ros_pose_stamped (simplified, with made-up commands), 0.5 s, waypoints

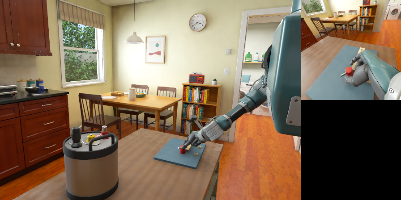R 433 -426 877, 65 11 -75, 17 -99 0, 25, tips 15 19 124, 15 74 125, 6 43 74, -10 40 66, -22 39 59. Base. Camera 147 521 1310, 46 -87 -19, -88 -47 2
pose: {position: {x: 0.4330, y: -0.4263, z: 0.8774}, orientation: {x: -0.933, y: -0.079, z: -0.351, w: 0.030}}
gripper: {position: 0.0248}
thumb: {thumb_x: 0.0151, thumb_y: 0.0188, thumb_z: 0.1239}
index: {index_x: 0.0153, index_y: 0.0740, index_z: 0.1249}
middle: {middle_x: 0.0064, middle_y: 0.0434, middle_z: 0.0744}
ring: {ring_x: -0.0098, ring_y: 0.0403, ring_z: 0.0658}
little: {little_x: -0.0216, little_y: 0.0388, little_z: 0.0592}
base: {forward: 0.0000, left: 0.0000, turn_left: 0.000}

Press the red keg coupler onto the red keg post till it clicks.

pose: {position: {x: 0.4326, y: -0.4268, z: 0.8652}, orientation: {x: -0.933, y: -0.081, z: -0.350, w: 0.032}}
gripper: {position: 0.0151}
thumb: {thumb_x: 0.0151, thumb_y: 0.0260, thumb_z: 0.1247}
index: {index_x: 0.0154, index_y: 0.0666, index_z: 0.1257}
middle: {middle_x: 0.0064, middle_y: 0.0435, middle_z: 0.0738}
ring: {ring_x: -0.0098, ring_y: 0.0397, ring_z: 0.0652}
little: {little_x: -0.0211, little_y: 0.0392, little_z: 0.0593}
